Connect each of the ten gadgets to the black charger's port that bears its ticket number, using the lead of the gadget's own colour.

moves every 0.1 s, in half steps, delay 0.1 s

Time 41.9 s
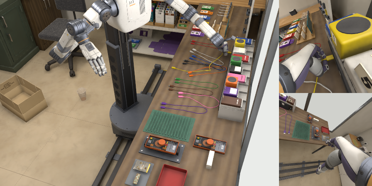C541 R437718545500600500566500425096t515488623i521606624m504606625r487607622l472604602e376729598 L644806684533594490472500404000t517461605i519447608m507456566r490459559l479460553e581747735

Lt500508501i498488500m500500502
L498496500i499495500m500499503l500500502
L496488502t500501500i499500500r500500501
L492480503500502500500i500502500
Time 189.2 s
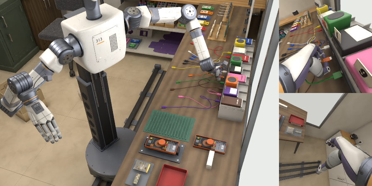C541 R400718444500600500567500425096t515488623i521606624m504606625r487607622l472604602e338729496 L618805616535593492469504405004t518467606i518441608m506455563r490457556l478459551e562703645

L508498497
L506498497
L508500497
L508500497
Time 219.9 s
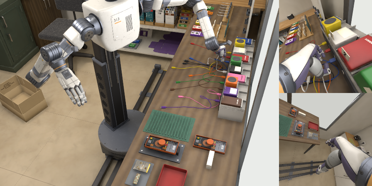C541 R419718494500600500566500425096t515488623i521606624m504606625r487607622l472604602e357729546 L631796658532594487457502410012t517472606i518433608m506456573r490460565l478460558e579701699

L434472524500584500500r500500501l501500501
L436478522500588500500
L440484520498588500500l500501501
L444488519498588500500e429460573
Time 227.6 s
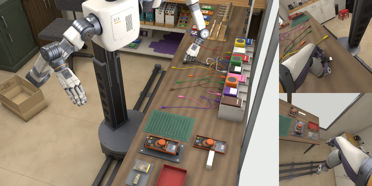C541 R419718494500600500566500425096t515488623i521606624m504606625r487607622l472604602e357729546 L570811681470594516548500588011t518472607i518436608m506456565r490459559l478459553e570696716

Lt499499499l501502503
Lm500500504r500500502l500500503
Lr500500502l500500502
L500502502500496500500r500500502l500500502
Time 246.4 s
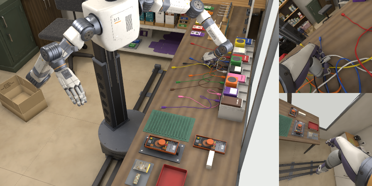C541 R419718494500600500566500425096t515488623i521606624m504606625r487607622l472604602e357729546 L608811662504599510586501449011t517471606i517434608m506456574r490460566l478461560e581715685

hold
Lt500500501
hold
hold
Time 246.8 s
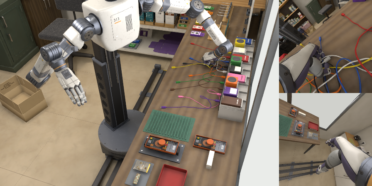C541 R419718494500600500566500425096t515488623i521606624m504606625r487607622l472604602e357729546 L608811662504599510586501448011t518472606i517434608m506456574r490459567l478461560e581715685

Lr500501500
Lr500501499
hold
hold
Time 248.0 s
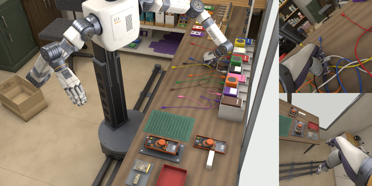C541 R419718494500600500566500425096t515488623i521606624m504606625r487607622l472604602e358729546 L608811662504599510586501449005t518467606i518439608m506456574r490460566l478461560e581715685

Lt500504500i500505500
Lt500499499i500503499
Lt501494497i501505497m500500497r500499498l501500498
Lt501490496i502507495r500500497
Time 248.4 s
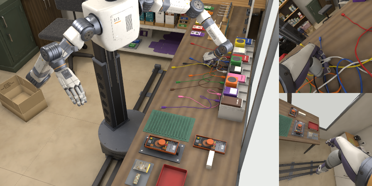C541 R419718494500600500566500425096t515488623i521606624m504606625r487607622l472604602e358729546 L608811662504599510586501449004t517469606i518443608m506456574r490460566l478461560e581715685

Li501507496m500500497r500500497l501500497
Lm500500497r500500497
Lt501492496m500500497r500500497l501500497
Lm500500497r500500497
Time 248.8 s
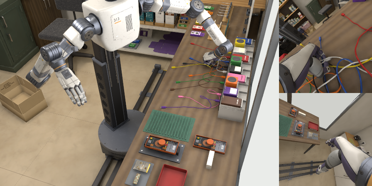C541 R419718494500600500566500425096t515488623i521606624m504606625r487607622l472604602e358729546 L608811662504599510586502449002t518467607i518443608m506456570r490460562l479461556e581715685

Lt501491496i502508496m500500497r500500497l500500498
Lm500500497r500499497l500500498
hold
Lm500500497r500499498l500499498
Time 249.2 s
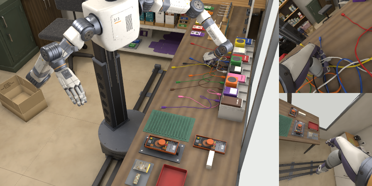C541 R419718494500600500566500425096t515488623i521606624m504606625r487607622l472604602e358729546 L608811662504599510586502449002t518467607i520443608m506456566r490460559l479461553e581715685

hold
hold
L500496500m500499499r499499499l500499499
L500490500
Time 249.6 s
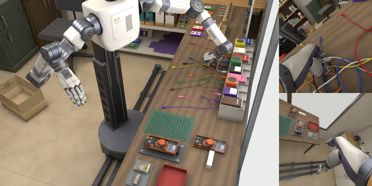C541 R419718494500600500566500425096t515488623i521606624m504606625r487607622l472604602e358729546 L608811662504599510586502449002t518467607i520443608m506456564r490459557l479460552e581715685

L500482500
L500476500500498500500r500498499l500499499
L502468500500492500500
L502462500500482500500
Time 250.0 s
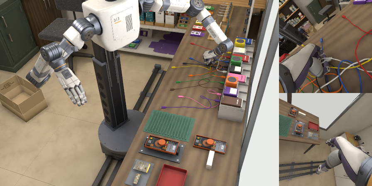C541 R419718494500600500566500425096t515488623i521606624m504606625r487607622l472604602e358729546 L608807662504599510586502449002t518467607i520443608m506455563r490458556l478458551e581714687

L500454502502468500500
L500448502502452500500
L502442504502434500500
L507442505500420500500
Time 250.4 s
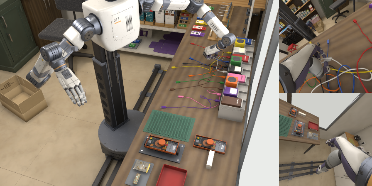C541 R419718494500600500566500425096t515488623i521606624m504606625r487607622l472604602e358729546 L608797663502599512597502474002t518467607i520443608m506455563r490457556l478458551e580710692

L507448507500410502500
L507458509502408502500
L507466509502406502500
L507472509500406502500
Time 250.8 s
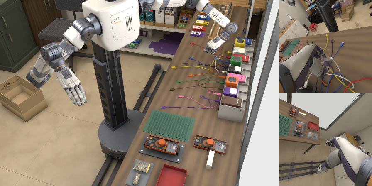C541 R419718494500600500566500425096t515488623i521606624m504606625r487607622l472604602e358729546 L609787664493599512593502536002t518466607i520443608m506455563r490457556l478458551e578705701

L507476509500406502500
L507480509500408502500
L507484509500406500500
L507486511500406500500
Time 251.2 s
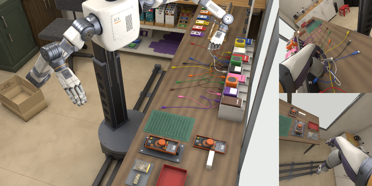C541 R419718494500600500566500425096t515488623i521606624m504606625r487607622l472604602e358729546 L610782666486599505550503586002t518466607i520443608m506455563r490457556l478458551e572697713

L507488511500406502500
L507492511498408502500e456448548
L507496509498406500500e454452545
L507496509498404500500e452460543
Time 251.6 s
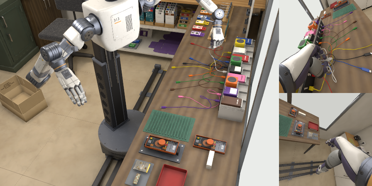C541 R419718494500600500566500425096t515488623i521606624m504606625r487607622l472604602e357729546 L612780667484599495486503599002t518466607i520443608m506455563r490457556l478458551e564686724

L507498509500406500500e453470539
L507500509498410500500
L509500505498428498500
L506502503500448498500
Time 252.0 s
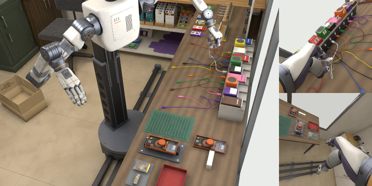C541 R419718494500600500566500425096t515488623i521606624m504606625r487607622l472604602e357729546 L614780669491598485428504570002t518466607i520443608m506455563r490457556l478458551e556679731

L506500501500460500500
L506500501498462500500
L506500501498462500500e527464463
L504502502500464498500
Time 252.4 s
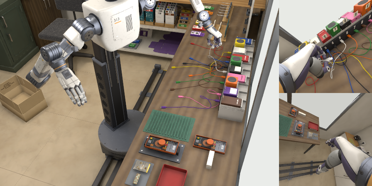C541 R419718494500600500566500425096t515488623i521606624m504606625r487607622l472604602e357729546 L615780669496598482411504545002t518466607i520443608m506455563r490457556l478458551e559671726

L504504502500468500500
L504504504500468500500e523480468
L504502504500468500500e531472451
L505502506500468500500e540464430
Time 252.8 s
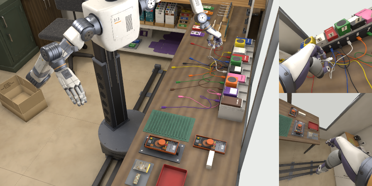C541 R419718494500600500566500425096t515488623i521606624m504606625r487607622l472604602e357729546 L617780670500598481403505522002t518466607i520443608m506455563r490457556l478458551e564666719

L504502504500468500500e546462409
L504502502500468500500e553462380
L504502502500468500500e556466348
L504504502500468500500e551480318
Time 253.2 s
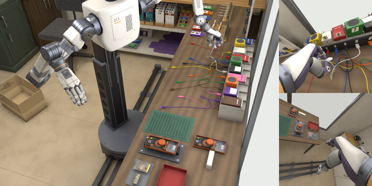C541 R419718494500600500566500425096t515488623i521606624m504606625r487607622l472604602e357729546 L618780670505598481400505499002t518466607i520443608m506455563r490457556l478458551e573658701

L504506500500466500500e540500287
L504506500500468500500e521526281
L502506500498476500500e505530339
hold
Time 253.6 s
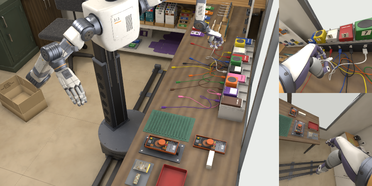C541 R419718494500600500566500425096t515488623i521606624m504606625r487607622l472604602e357729546 L619781670509598483403505478002t518466607i520443608m506455563r490457556l478458551e581657661

L500500504
hold
hold
hold
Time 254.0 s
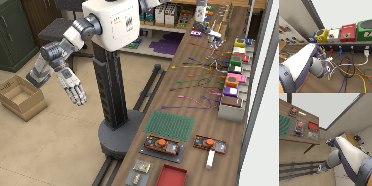C541 R419718495500600500566500425096t515488623i521606624m504606625r487607622l472604602e357729546 L619782670510598482403505475002t518466607i520443608m506455563r490457556l478458551e581660651

hold
hold
hold
L490502499493494513500e499482534
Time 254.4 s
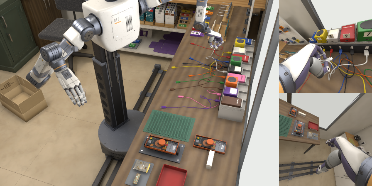C541 R419718494500600500566500425096t515488623i521606624m504606625r487607622l472604602e357729546 L619781670510598482403505475002t518466607i520443608m506455563r490457556l478458551e581660652

L480504496484490524500e497468575
L473504493479488528500e494468589
L469506493481486530500
L467504493483486530500
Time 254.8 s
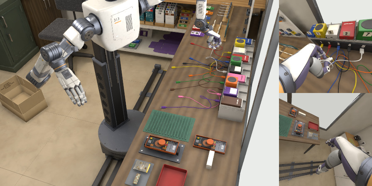C541 R419718494500600500566500425096t515488623i521606624m504606625r487607622l472604602e358729546 L614782669496596472406487468002t518466607i520443608m506455563r490457556l478458551e580655663

L465502493483488532500
L463502495487488531500
L462502498489488533500
L460504500493490533500
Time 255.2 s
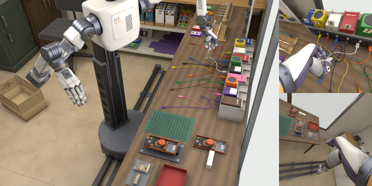C541 R419718494500600500566500425096t515488623i521606624m504606625r487607622l472604602e358729546 L606783667478590461415463462002t518466607i520443608m506455563r490457556l478458551e578652678

L458504502495490533500
L458506506501488534500e491506537
L461508512507488531500
L472514521517488527500
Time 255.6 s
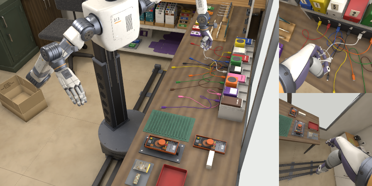C541 R419718494500600500566500425096t515488623i521606624m504606625r487607622l472604602e358729546 L597783668462582457429444457002t518466607i520443608m506455563r490457556l478458551e575652688

L484518522524488520500
L504518520529486509500e522510420
L522518516530486497500e521510404
L533514511529486489500e517514388
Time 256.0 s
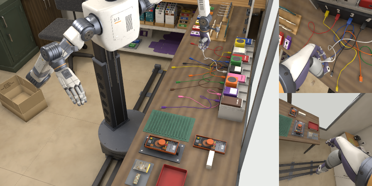C541 R419718494500600500566500425096t515488623i521606624m504606625r487607622l472604602e357729546 L595787673456584467441445441002t518466607i520443608m506455563r490457556l478458551e578654680

L541508506527486483500e510518376
L538502500520488482500e502516395
L532500499517488484500e499514424
L526498498513490485500e498508460
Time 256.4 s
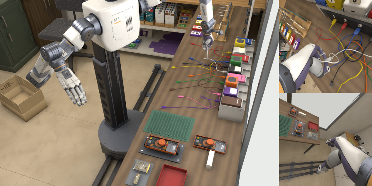C541 R419718494500600500566500425096t515488623i521606624m504606625r487607622l472604602e357729546 L603789674468592478442463427002t518466607i520443608m506455563r490457556l478458551e581657657

L530496497512488483500e498504484
L540492496514486477500e499502492
L548486493515484472500e499500490
L549484489513482471500e499500490
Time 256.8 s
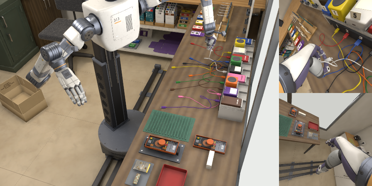C541 R419718494500600500566500425096t515488623i521606624m504606625r487607622l472604602e358729546 L611788674483598486445479420002t518466607i520443608m506455563r490457556l478458551e580658652

L547480485511480471500e497498492
L547476485511480469500e498498496
L543472486509480469500e502496520
L537472484507482469500e513504589
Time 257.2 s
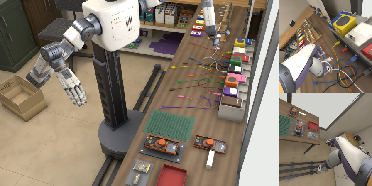C541 R419718494500600500566500425096t515488623i521606624m504606625r487607622l472604602e357729546 L621783671506600493454497412002t518466607i520443608m506455563r490457556l478458551e580658651

L529476489506486475500e514512623
L520482494502490484500e509518590
L510492499e502508538
L502498496500500498500
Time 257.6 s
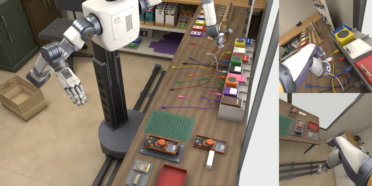C541 R419718495500600500566500425096t515488623i521606624m504606625r487607622l472604602e358729546 L627779670521598498462506408002t518466607i520443608m506455563r490457556l478458551e582659668

hold
hold
L500500502
hold
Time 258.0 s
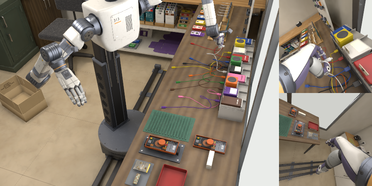C541 R419718494500600500566500425096t515488623i521606624m504606625r487607622l472604602e357729546 L627779669521598498462506408002t518466607i520443608m506455563r490457556l478458551e582660670

hold
hold
hold
hold
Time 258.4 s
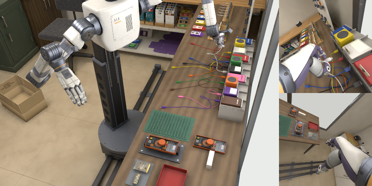C541 R419718494500600500566500425096t515488623i521606624m504606625r487607622l472604602e358729546 L627779669521598498462506408002t518466607i520443608m506455563r490457556l478458551e582660670

L502498504
L507494511e498500524
L512488517e496500543
L514482525e493502557
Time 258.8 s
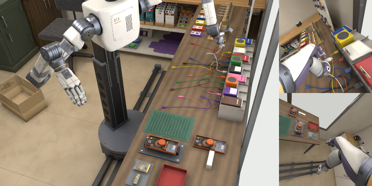C541 R419718494500600500566500425096t515488623i521606624m504606625r487607622l472604602e357729546 L628778670521598498462506408002t518466607i520443608m506455563r490457556l478458551e582660671

L517480533e491504569
L518480538e486512586
L518482542e483520592
L516486543e477530597
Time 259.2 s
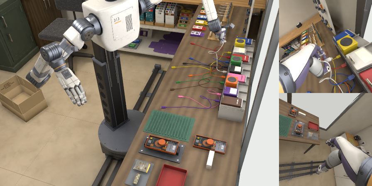C541 R419718494500600500566500425096t515488623i521606624m504606625r487607622l472604602e358729546 L632774677521598497462506408002t518466607i520443608m506455563r490457556l478458551e580660685

L514492541e473546599
L507500535500498498500e471560595
L503508528e470574587
L497520514e473588571
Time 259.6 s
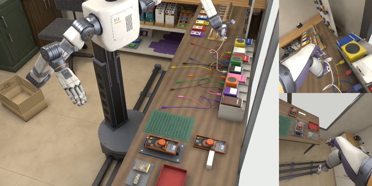C541 R419718494500600500566500425096t515488623i521606624m504606625r487607622l472604602e358729546 L634772685521598497463506407002t518466607i520443608m506455563r490457556l478458551e575670706

L492528497e473604559
L491530485
L490526475e476610526
L489524469
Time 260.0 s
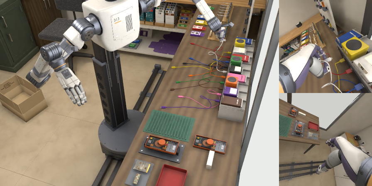C541 R419718494500600500566500425096t515488623i521606624m504606625r487607622l472604602e358729546 L633778684522598498463506407002t518466607i520443608m506455563r490457556l478458551e569689718

L488520461
L490518457e485590489
L490516455e486584483
L490514457e490568481
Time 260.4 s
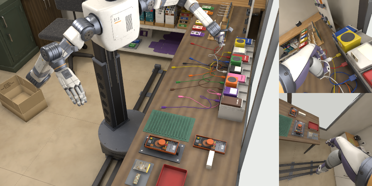C541 R419718494500600500566500425096t515488623i521606624m504606625r487607622l472604602e358729546 L630782676522598498463506407002t518466607i520443608m506455563r490457556l478458551e565710719

L492510463500502500500e492552481
L493506471e494538484
L496504482e497526488
L497502490
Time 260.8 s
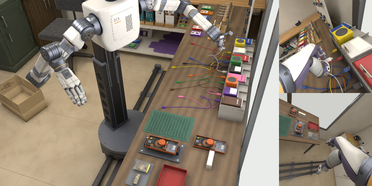C541 R419718494500600500566500425096t515488623i521606624m504606625r487607622l472604602e358729546 L629784669522598497462506408002t518466607i520443608m506455563r490457556l478458551e564721715

L500500498
hold
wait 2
L502506500498496498500
L506512497495492494500
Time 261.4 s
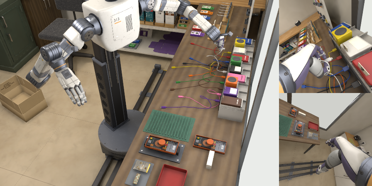C541 R419718494500600500566500425096t515488623i521606624m504606625r487607622l472604602e357729546 L629784668522598497462506408002t518466607i520443608m506455563r490457556l478458551e563723714

L508516497495492494500
L508516497495492494500
L504510500
hold
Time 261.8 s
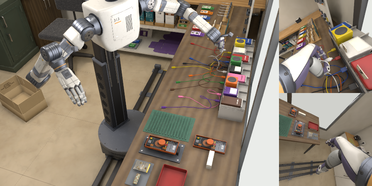C541 R419718494500600500566500425096t515488623i521606624m504606625r487607622l472604602e357729546 L630786668525597496467504406002t518466607i520443608m506455563r490457556l478458551e563726712

L500500500
hold
hold
hold
hold
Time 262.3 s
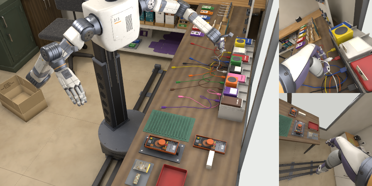C541 R419718494500600500566500425096t515488623i521606624m504606625r487607622l472604602e357729546 L630787668526597496468504405002t518466607i520443608m506455563r490457556l478458551e563727712

L510500495500498500500
L519500492t501489494i501511494
L525500490500498500500t501488494
L527500489500498500500
